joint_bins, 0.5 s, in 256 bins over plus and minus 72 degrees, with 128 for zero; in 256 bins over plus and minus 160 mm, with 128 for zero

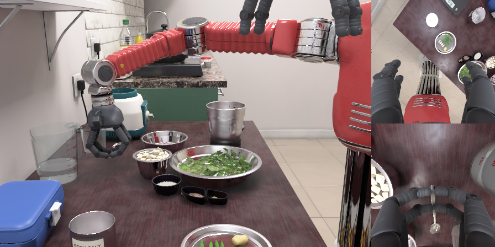R joints 110 75 -120 75 -80 78 -137, 468 -608 46, -5 5 -100, 70 -71 -7, 4, tips 18 -10 130, 18 9 131, -18 9 130, -18 -8 130. L joints 135 4 -101 66 -52 99 -29, 509 -33 399, 0 0 -100, 0 -100 0, 126, tips 18 74 147, 18 -74 147, -18 -74 147, -18 74 147. Torso joints 348. Camera 987 246 406, -66 -70 -26, -72 69 -1

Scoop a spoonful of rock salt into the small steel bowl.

139 130 129 130 127 139 129 0 128 128 128 128 128 128 128 128 128 128 128 128 128 128 128 128 128 128 128 255 128 128 128 128 128 128 128 128 128 128 128 128 129
